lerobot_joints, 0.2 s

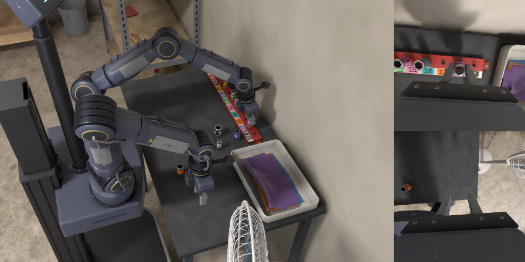R joints -20 -2 -35 124 -25 55 0, 309 -324 169, 0 0 -100, -1 -100 0, 40. L joints -21 66 -11 59 -16 50 25, 656 44 58, 22 0 -97, 0 -100 0, 27. Torso joints 505. Base. Camera 44 -1061 1225, 23 67 -70, 94 -33 0
{"right_j1.pos": -20.4, "right_j2.pos": -1.5, "right_j3.pos": -34.9, "right_j4.pos": 123.7, "right_j5.pos": -25.2, "right_j6.pos": 55.0, "right_j7.pos": 0.2, "right_grip.pos": 37, "left_j1.pos": -21.1, "left_j2.pos": 65.8, "left_j3.pos": -11.2, "left_j4.pos": 58.7, "left_j5.pos": -16.3, "left_j6.pos": 49.8, "left_j7.pos": 24.7, "left_grip.pos": 25, "t1.pos": 504.7, "forward.pos": 0.0, "left.pos": 0.0, "turn_left.pos": 0.0}

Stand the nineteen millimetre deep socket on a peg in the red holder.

{"right_j1.pos": -20.4, "right_j2.pos": -1.6, "right_j3.pos": -34.9, "right_j4.pos": 123.8, "right_j5.pos": -25.2, "right_j6.pos": 55.0, "right_j7.pos": 0.2, "right_grip.pos": 37, "left_j1.pos": -21.0, "left_j2.pos": 66.2, "left_j3.pos": -11.2, "left_j4.pos": 58.8, "left_j5.pos": -16.3, "left_j6.pos": 49.3, "left_j7.pos": 24.7, "left_grip.pos": 16, "t1.pos": 504.7, "forward.pos": 0.1, "left.pos": -0.1, "turn_left.pos": 0.0}
